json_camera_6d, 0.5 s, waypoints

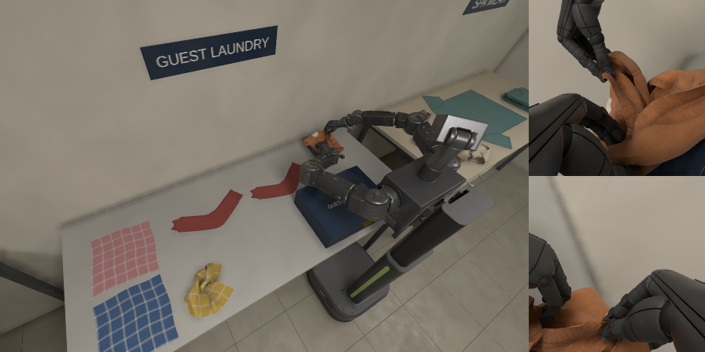R 394 -265 1506, -24 57 79, -91 -41 1, 0, tips 13 36 105, 19 44 106, 3 42 106, -11 38 103, -23 40 92. L 363 -167 1514, -8 20 98, 11 98 -19, 26, tips 12 -20 104, 18 -59 105, 4 -59 105, -11 -56 102, -24 -59 92. Base. Camera 1116, 5 -64 -77
{"right": {"position": [0.394, -0.265, 1.506], "rotation": [-0.325, 0.715, -0.619, -0.914, -0.407, 0.010], "gripper": 0.000, "thumb": [0.013, 0.036, 0.105], "index": [0.019, 0.044, 0.106], "middle": [0.003, 0.042, 0.106], "ring": [-0.011, 0.038, 0.103], "little": [-0.023, 0.040, 0.092]}, "left": {"position": [0.363, -0.167, 1.514], "rotation": [0.990, -0.097, 0.102, 0.115, 0.976, -0.186], "gripper": 0.026, "thumb": [0.012, -0.020, 0.104], "index": [0.018, -0.059, 0.105], "middle": [0.004, -0.059, 0.105], "ring": [-0.011, -0.056, 0.102], "little": [-0.024, -0.059, 0.092]}, "base": [0.000, 0.000, 0.000]}

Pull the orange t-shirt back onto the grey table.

{"right": {"position": [0.394, -0.265, 1.505], "rotation": [-0.325, 0.714, -0.620, -0.913, -0.407, 0.010], "gripper": 0.000, "thumb": [0.021, 0.084, 0.071], "index": [0.014, 0.015, 0.089], "middle": [0.005, 0.027, 0.097], "ring": [-0.011, 0.038, 0.103], "little": [-0.023, 0.040, 0.092]}, "left": {"position": [0.363, -0.167, 1.514], "rotation": [0.990, -0.097, 0.102, 0.115, 0.976, -0.186], "gripper": 0.000, "thumb": [0.015, -0.044, 0.098], "index": [0.017, -0.049, 0.103], "middle": [0.004, -0.053, 0.104], "ring": [-0.010, -0.055, 0.102], "little": [-0.023, -0.056, 0.092]}, "base": [0.000, 0.000, 0.000]}
